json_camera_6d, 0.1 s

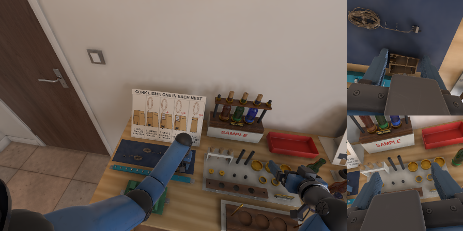R 399 184 600, 15 -20 97, 98 13 -12, 94. L 36 264 914, -4 68 73, 97 19 -13, 63. Base. Camera 866, 0 -68 -73
{"right": {"position": [0.399, 0.184, 0.600], "rotation": [0.105, -0.972, -0.211, 0.983, 0.133, -0.123], "gripper": 0.094}, "left": {"position": [0.036, 0.264, 0.914], "rotation": [0.233, -0.709, 0.665, 0.972, 0.194, -0.133], "gripper": 0.063}, "base": [0.000, 0.000, 0.000]}

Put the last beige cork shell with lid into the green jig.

{"right": {"position": [0.399, 0.184, 0.600], "rotation": [0.105, -0.972, -0.212, 0.983, 0.133, -0.123], "gripper": 0.094}, "left": {"position": [0.037, 0.264, 0.914], "rotation": [0.233, -0.710, 0.665, 0.972, 0.194, -0.133], "gripper": 0.050}, "base": [0.000, 0.000, 0.000]}
